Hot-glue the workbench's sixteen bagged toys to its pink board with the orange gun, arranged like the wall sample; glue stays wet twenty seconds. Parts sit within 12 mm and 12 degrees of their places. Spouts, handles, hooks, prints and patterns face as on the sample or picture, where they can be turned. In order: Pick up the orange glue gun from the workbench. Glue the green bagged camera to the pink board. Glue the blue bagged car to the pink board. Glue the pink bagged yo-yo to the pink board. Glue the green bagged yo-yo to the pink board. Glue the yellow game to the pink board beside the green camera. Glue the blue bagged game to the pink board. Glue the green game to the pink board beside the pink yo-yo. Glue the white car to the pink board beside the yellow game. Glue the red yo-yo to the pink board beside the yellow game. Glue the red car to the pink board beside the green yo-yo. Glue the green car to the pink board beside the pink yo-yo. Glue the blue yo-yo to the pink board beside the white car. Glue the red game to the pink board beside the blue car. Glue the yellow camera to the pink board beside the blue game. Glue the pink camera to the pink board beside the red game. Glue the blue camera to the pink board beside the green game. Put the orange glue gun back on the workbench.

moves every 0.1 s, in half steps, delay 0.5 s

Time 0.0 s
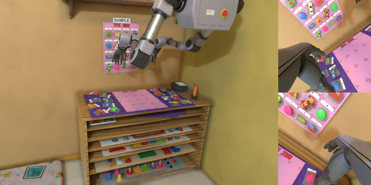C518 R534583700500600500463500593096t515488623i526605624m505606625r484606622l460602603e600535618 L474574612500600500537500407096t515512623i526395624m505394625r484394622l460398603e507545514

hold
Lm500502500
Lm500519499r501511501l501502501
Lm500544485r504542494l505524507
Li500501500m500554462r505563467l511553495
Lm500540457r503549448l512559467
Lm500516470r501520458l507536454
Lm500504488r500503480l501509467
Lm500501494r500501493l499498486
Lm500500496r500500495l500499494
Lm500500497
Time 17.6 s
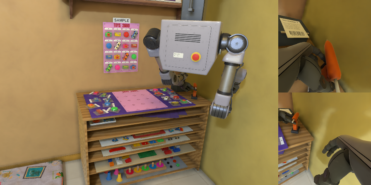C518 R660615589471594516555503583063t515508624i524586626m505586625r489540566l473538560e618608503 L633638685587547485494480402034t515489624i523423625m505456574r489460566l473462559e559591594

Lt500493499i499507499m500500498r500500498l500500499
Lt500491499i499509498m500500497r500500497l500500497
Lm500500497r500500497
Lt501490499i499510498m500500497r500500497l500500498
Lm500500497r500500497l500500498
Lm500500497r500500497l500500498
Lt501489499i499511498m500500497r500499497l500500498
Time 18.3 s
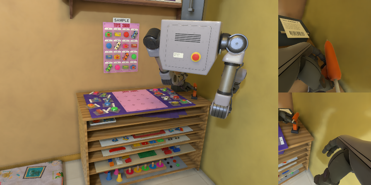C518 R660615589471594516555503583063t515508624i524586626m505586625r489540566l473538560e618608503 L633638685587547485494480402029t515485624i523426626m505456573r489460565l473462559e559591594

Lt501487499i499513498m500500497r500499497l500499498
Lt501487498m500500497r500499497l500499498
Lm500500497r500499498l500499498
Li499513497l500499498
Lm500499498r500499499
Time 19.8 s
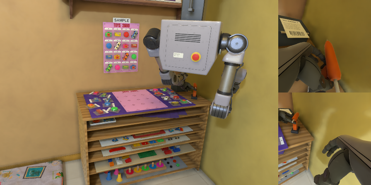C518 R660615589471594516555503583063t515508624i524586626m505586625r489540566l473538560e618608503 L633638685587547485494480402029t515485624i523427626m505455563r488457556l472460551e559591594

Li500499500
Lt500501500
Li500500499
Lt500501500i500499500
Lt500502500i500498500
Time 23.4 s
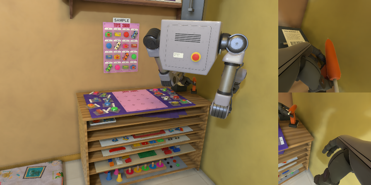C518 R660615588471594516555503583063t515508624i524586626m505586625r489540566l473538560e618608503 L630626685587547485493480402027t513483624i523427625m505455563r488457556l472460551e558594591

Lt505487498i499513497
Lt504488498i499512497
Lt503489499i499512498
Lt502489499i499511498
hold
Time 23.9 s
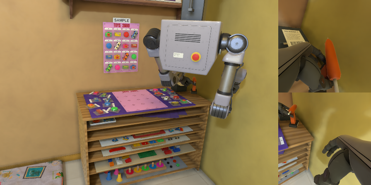C518 R660615588471594516555503583063t515508624i524586626m505586625r489540566l473538560e618608503 L630626685587547485493480402028t514483624i523427626m505455563r488457556l472460550e558594591

R508502502498498497500t500496500i500503500m500504500 L489498497496500500500t502489499
R522506505496494489500 L470496493488498503500t502490499i499510498
R545514508490488476500m500503500 L439496483477498505500
R570522511483480464500 L404496472465496505500
R570522511483480464500 L385496464458496504500
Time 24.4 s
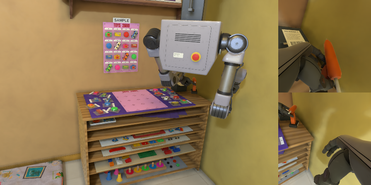C518 R660615588471594516555503583063t515508624i524586626m505586625r489540566l473538560e618608503 L630626685587547485493480402030t516485625i523426626m505455563r488457556l472459550e558594591

R553518510488486472500 L380496463454496505500
R531512505492492484500 L374496462451498504500
R513504502498496492500 L370496462449498505500
L374496462452498506500
L373496460452498506500
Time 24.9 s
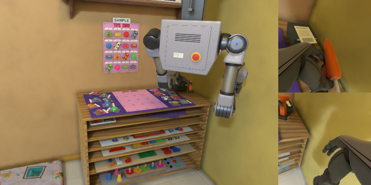C518 R672619590489599505546501589070t515504624i524589626m505589625r489540566l473538560e629609507 L614625680586546478497461408030t515485625i523426626m505455563r488457556l472459550e546599588

L376496461452498506500
L374496462452496506500
L392496467458496504500
L420496476469498502500
L455498487482500501500
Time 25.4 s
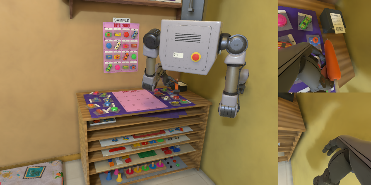C518 R678621591500600500541500591070t515504624i524589626m505589625r489540566l473538560e631609507 L581624669585537463503426433029t515484625i523425626m505455563r488457556l472459550e515601590

hold
L496500498
hold
L498500501498502501500
hold
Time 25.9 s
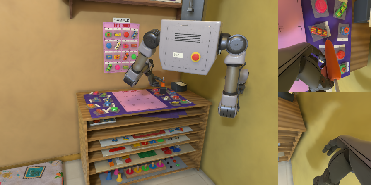C518 R678621591500600500541500591070t515504624i524589626m505589625r489540566l473538560e631609507 L554623660586526455509407463029t515484625i523425626m505455563r488457556l472459550e490592592

hold
hold
B499504504
B497514516
B494528533
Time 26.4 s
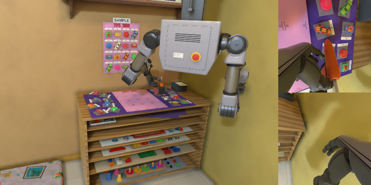C518 R678621591500600500541500591070t515504624i524589626m505589625r489540566l473538560e631609507 L553623660585525454509407465029t515484625i523425626m505455563r488457556l472459550e490592592

B490542549
B487551558
R496502500 B485556564
B486554562
B488549556
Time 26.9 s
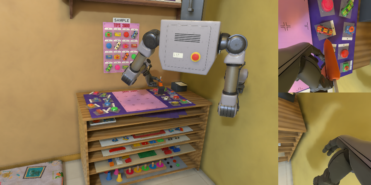C518 R674620594500600500538500593070t515504624i524589626m505589625r489540566l473538560e626609511 L546623659587525457509407465029t515484625i523425626m505455563r488457556l472459550e481592590

B490539545
B494524529
B498509512
hold
hold
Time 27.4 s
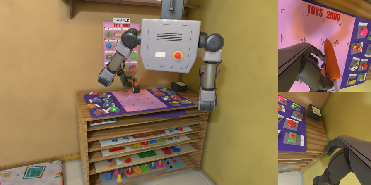C518 R625621618500600500517500599070t515504624i524589626m505589625r489540566l473538560e598609527 L486623654594525477517407468029t515484625i523425626m505455563r488457556l472459550e439592571

hold
hold
hold
hold
R497510514500494500500
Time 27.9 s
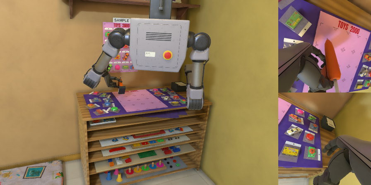C518 R610621624500600500509500600070t515504624i524589626m505589625r489540566l473538560e591609530 L469623649595525484519407469029t515484625i523425626m505455563r488457556l472459550e431592565

R491522528500484500500
R484540551500472500500
R481554572500462500500
R477562582500456500500
R478558579502458499500
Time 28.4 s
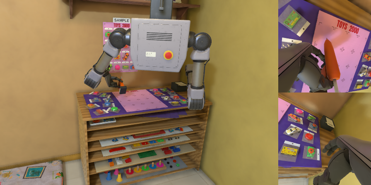C518 R610621624500600500509500600070t515504624i524589626m505589625r489540566l473538560e591609530 L469623649595525483519407470029t515484625i523425626m505455563r488457556l472459550e431592565

R482546560502468499500
R488530538501478502500
R494514518
hold
R498500501502500499500
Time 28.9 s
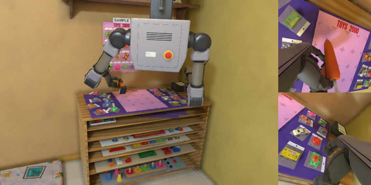C518 R605634640500600499478501597070t515504624i524589626m505589625r489540566l473538560e594607545 L469623649595525484519407469029t515484625i523425626m505455563r488457556l472459550e431592565

hold
hold
R503510498
R504524495
R502542496498498501500
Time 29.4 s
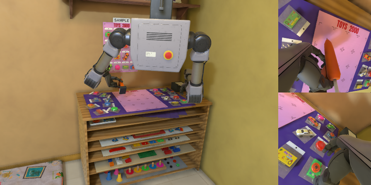C518 R603640648500600500465500594070t515504624i524589626m505589625r489540566l473538560e594606549 L469623649595525483519407470029t515484625i523425626m505455563r488457556l472459550e431592565

R499550498t500502500m500498500
R500542500t500505500i500497500m500495500
R500528500
R500516500i500496500 Lt504491499
Rt500503500i500500499l500500499
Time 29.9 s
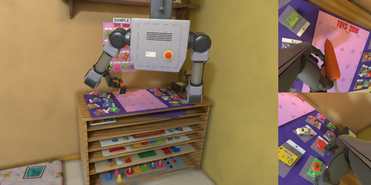C518 R603643647500600500464500593070t515504624i524589626m505589625r489540566l473538560e594607548 L469623649595525483519407470029t515484625i523425626m505455563r488457556l472459550e431592565

Rt500508500i500498500m500496500r500501498l500500498
Rt500502500m500498500r500501500l500499500
Rt500499500i500495500m500499500l500500501
Rr500500501
Ri500501500
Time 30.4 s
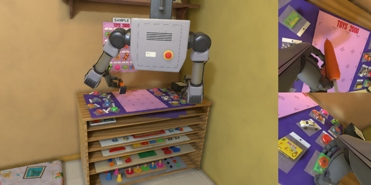C518 R603652647500600499464500593061t515509624i524585626m505585625r489540566l473538560e594607548 L469623649595525483519407470029t515484625i523425626m505455563r488457556l472459550e431592565

Rt500507500i500501500m500498500l500500499
Rt500511499i500498500m500496499r500500497l500500497
Rt500512499i500494500m500494499
Rm500493499r500500497l500500497
Rt501511499i499493500m500492499r500500497
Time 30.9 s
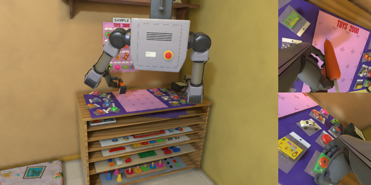C518 R603652647500600500464500593058t515510624i524582625m505583625r489541566l473538560e594607548 L469623649595525483519407470029t516484625i523425626m505455563r488457556l472459550e431592565

Rl500500498 Lt502491499
Rr500500497l500500498
R500496500r500501497l500500498 L500500500
R500480500 L503510501
R501462502r500501497l500501498 L507520503
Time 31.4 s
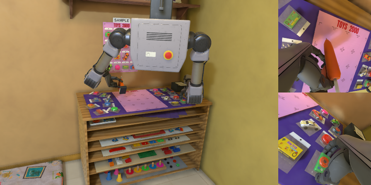C518 R603652647500600500464500593055t515513624i524583626m505583625r489541563l473538556e594607548 L469623649595525483519407470029t516484625i523425626m505455563r488457556l472459550e431592565

R508448502500496500500 L507528503499498498500
R521444504500486500500 L504534502
R550462505500466500500r500501499l500501499 L501530502
R577482507500448500500 L503520501
R598492511500438500500 L503510501
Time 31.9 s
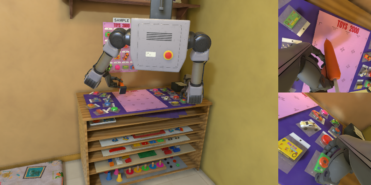C518 R603649647500600500464500593055t515513624i524582626m505582625r488542558l473538554e594607548 L469625649595525483519407470029t516484625i523425626m505455563r488457556l472459550e433593565

R598492511500438500500
R575492508501450502500
R547496504501468502500
R523500500500484500500
hold
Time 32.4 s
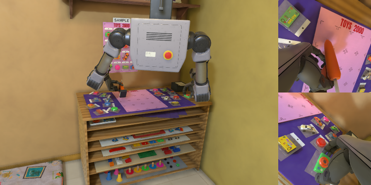C518 R616639648501600500438501579055t515513624i524582626m505582625r488543556l472539552e616600555 L470632649596524484519406470029t516484625i523425626m505455563r488457556l472459550e436595565

hold
hold
Lt502483497i498518496m500501501r500500501l500501501
Lt503472493i498529491m500501502l500501502
Lt504467491i497533488m500500501l500500501
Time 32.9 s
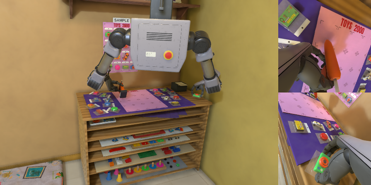C518 R630638650500600500416500554055t515513624i524582626m505582625r488543556l472539552e626592563 L470632649596525484519407470029t516484625i523425626m505455563r488457556l472459550e436595565

Lt505468491i497534488m500500499
hold
Lt507470491i497532488m500500499r500500499l500500499
L499496503t508473493i498528490
L499484503t507479495i498523493
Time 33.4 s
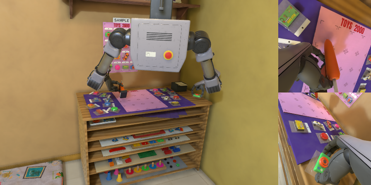C518 R630638650500600500416500554055t515513624i524582626m505582625r488543556l472539552e626592563 L470632649596525484519407470024t514481624i523428625m505456564r488457556l472460552e436595565

L500470500t507483497i498519495
L499462498500500500500t506485497i499517496
L499460498t505487498i499516496
L500474500t504488498i499515497
Lt503488498i499514497
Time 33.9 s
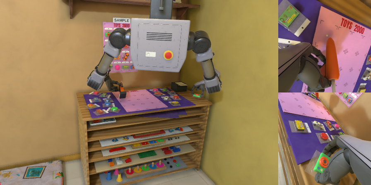C518 R630638650500600500416500554055t515513624i524582626m505582625r488543556l472539552e626592563 L470631649596525484519407470022t513479624i523429625m505455563r488457556l472460551e435594566

Lt503489498
Li499514497
Lt503489498
Lt503489499i499513497
hold
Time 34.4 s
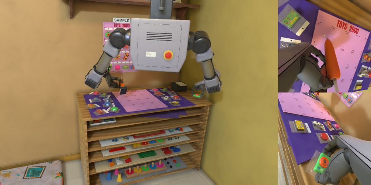C518 R630638650500600500416500554055t515513624i524582626m505582625r488543556l472539552e626592563 L470623649596525484519407470027t516483625i523426626m505455563r488457556l472460551e432593565

L507500503t503490499
L523500512
L550500521
L583502534
L605504542
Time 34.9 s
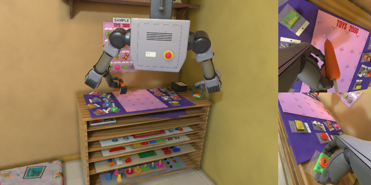C518 R630638650500600500416500554055t515513624i524582626m505582625r488543556l472539552e626592563 L470623649596525484519407470028t515483625i523425626m505455563r488457556l472460551e432593565

L617504546
L618502548
Rt502512499l500501499 L617502546
L614502546
L611502545498500501500
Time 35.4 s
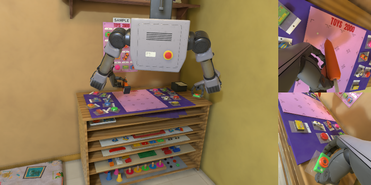C518 R630638649500600500416500554055t515513624i524582626m505582625r488543556l472539552e626592563 L483624655596525484519407470028t515484625i523425626m505455563r488457556l472460551e449598573

L592508536
L561520524500500500500
L528528511
L508526505
L501518502
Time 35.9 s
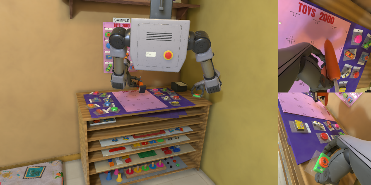C518 R630638650500600500416500554055t516512624i524582626m505582625r488543556l472540551e626592563 L515625667596524484519406470028t516484625i523425626m505455563r488457556l472460551e480596585

L500508500
hold
L497500499
Lt502489499
Lt502483497i498519495m500500501r500500501l500500501
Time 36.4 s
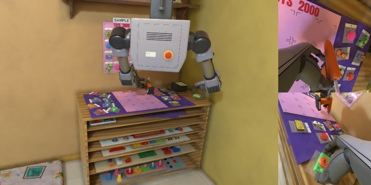C518 R630638649500600500416500554055t516512624i524582626m505582625r488543556l472540551e626592563 L526631672596524483519406470028t516484625i523425626m505455563r488457556l472460551e486594589

Lt503473493i498529491
Lt504466490i497535487
hold
Rt500512499m500494499 Lt506469491m500500499l500500499
Lt508470491r500500499
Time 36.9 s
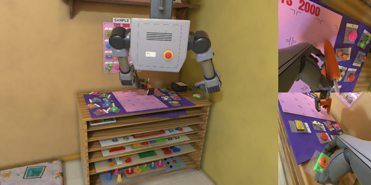C518 R630638650500600500416500554055t516512624i524582626m505582625r488543556l472540551e626592563 L526631672596525484519406470028t515484625i523425626m505455563r488457556l472460551e486594588

hold
hold
hold
L501498502
hold
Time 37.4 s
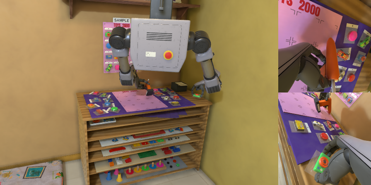C518 R630638650500600500416500554055t515512624i524582626m505582625r488543556l472540551e626592563 L526631672596525484519406470022t512479624i523429625m505455563r488457557l472460551e486594588

hold
L501500502
hold
L500498500t508471492i497530489
L500486500t508478494i498524492
L500474500t507482496i498520494
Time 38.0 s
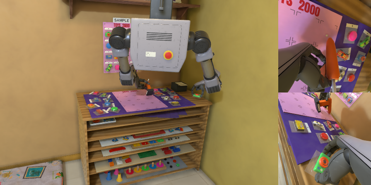C518 R630638650500600500416500554055t515512624i524582626m505582625r488543556l472540551e626592563 L526631672596525484519406470022t513479624i523429625m505455563r488457556l472460551e486594588

L500462500t506485497i498517495
L500460500t504487498i498516496
L500470500t503488498i498515497
Lt503488498i498514497
Lt503488498
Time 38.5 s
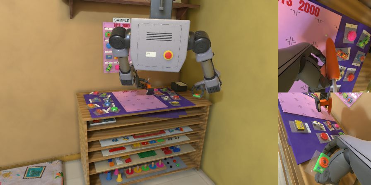C518 R630638649500600500416500554055t515512624i524582626m505582625r488543556l472540551e626592563 L526628672596525484519406470024t515480624i523428625m505455563r488457556l472460551e487594589

Lt503489498i498514497
hold
hold
Lt503489499i499513498
B500500503
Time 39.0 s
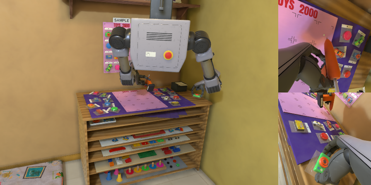C518 R630638650500600500416500554055t515512624i524582626m505582625r488543556l472540551e626592563 L526623672596525484519406470027t516483624i523426626m505455563r488457556l472460551e487593589

B500501510
B500503519
L497498502t502490499 B500505529
R497500502 B500507539
B500508548
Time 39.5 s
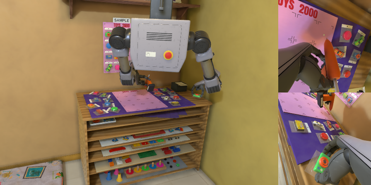C518 R630638650500600500416500554055t515512624i524582626m505582625r488543556l472540551e626592563 L526623672596525484519406470028t516484625i523425626m505455563r488457556l472460551e487593589

B500509555
B500511562
B500512567
B500512572
B500513576
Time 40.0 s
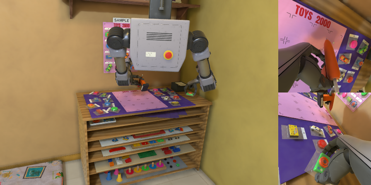C518 R611638661500600500410500544055t515512624i524582626m505582625r488543556l472540551e618592575 L505623670597525496523406473029t516484625i523425626m505455563r488457556l472460551e477593583

B499513578
R500500500501500502500 B499514581
B499514582
B500513579
B500513576
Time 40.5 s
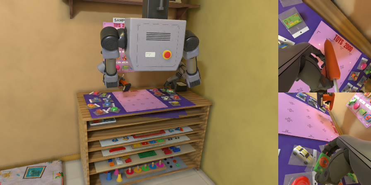C518 R567638678500600500402500519055t515512624i524582626m505582625r488543556l472540551e595592596 L462623659595525521529407479029t516484625i523425626m505455563r488457556l472460551e457593567

B500512574
R499500498 B500512569
B500511562
B500509555
B500508547
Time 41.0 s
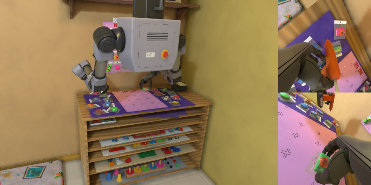C518 R513638682500600500401500489055t515512624i524582626m505582625r488543556l472540551e565592612 L419623633584524548534406489029t516484625i523425626m505455563r488457556l472460551e441593543

B500506539
B500505530
B500503520
B500502510
hold
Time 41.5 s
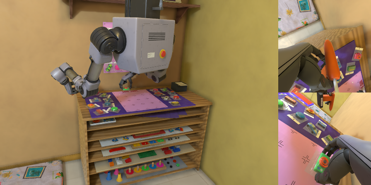C518 R473638674499600500406500467055t515512624i524582626m505582625r488543556l472540551e539592617 L392623605571525566535406497029t515484625i523425626m505455563r488457556l472460551e434593523

hold
hold
hold
R500502500
R510510501500502500500
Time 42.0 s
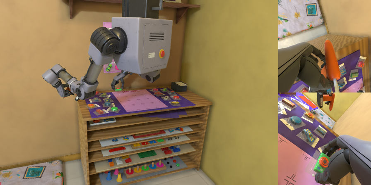C518 R462638669499600500408499460055t515512624i524582626m505582625r488543556l472540551e531592618 L385623595567525570535406499029t515484625i523425626m505455563r488457556l472460551e432593516

R520522502499504498500
R519540500
R510554501500502500500
R502546499
R500532500t500509499i500496499m500495499
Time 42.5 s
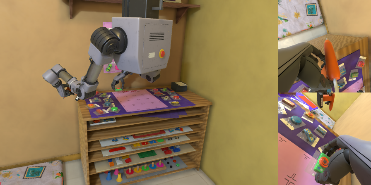C518 R463639670499600500408499461055t515512624i524582626m505582625r488543556l472540551e532592618 L385623596567525570535406499029t515484625i523425626m505455563r488457556l472460551e432593517

R501514502t500503500i500499500m500498500
R499504503t500499500i500501500m500501500
hold
Rt500499500i500501500m500501500
Ri500501500m500501500
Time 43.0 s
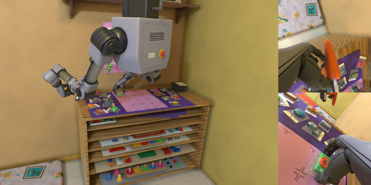C518 R465650670500600500407500463055t515512624i524582626m505582625r488543556l472540551e532594616 L385623595567525570535406499029t515484625i523425626m505455563r488457556l472460551e432593517

Rt500497500i500503500m500503500
Rt500496500i500503500m500504500
Rm500503500r500499502l500499502
Rm500501500r500499505l501498505
R500500500r500499505l501497506
Rr500499506l500499505
Rr500499505l500500504
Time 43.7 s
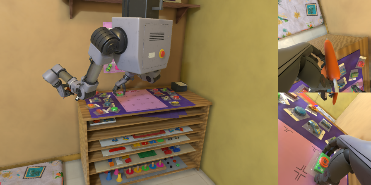C518 R465651670500600500407500463063t515508624i524586626m505586625r488543556l472540551e532594616 L385623596567525570535406499029t515484625i523425626m505455563r488457556l472460551e432593517

Rr500499504
hold
R500496500 L499498498501500502500
R500478500 L501498490503500510500
R498458497t500502500i500499500m500498500 L501498478507502519500
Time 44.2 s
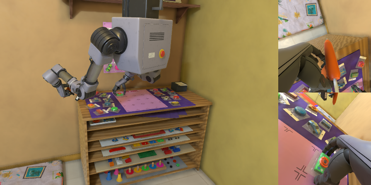C518 R465651670500600500407500463066t515506624i524587626m505587625r489541564l473538558e532594616 L385623596567525570535406499029t515484625i523425626m505455563r488457556l472460551e432593517

R492452486499506498500t500505500i500496500m500495500 L504498460514504536500
R479458468499514498500m500495500 L506498445521506550500
R458478434500528500500t500505500i500495500m500495500 L507498435522506557500
R440494405500540500500i500499500m500498500 L506496433524506560500
R427500387500546500500t500507500i500497500m500496499r500500499l500500499 L505496431527508561500
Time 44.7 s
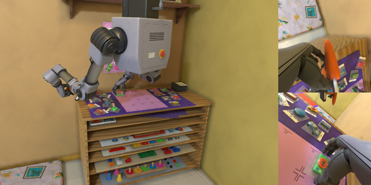C518 R465646670500600500407500463065t515507624i524587626m505587625r489540566l473538559e533593616 L386623593565528571542409496029t515484625i523425626m505455563r488457556l472460551e435596514

R430502392500546500500t500501500i500499500m500499500r500500501l500499500 L506498436523506554500
R445500416500536500500i500499500r500500501 L504498453518504541500
R465498446502524499500l500500501 L504498472512502528500
R483498480502512499500 L502498492507502512500
R493500497
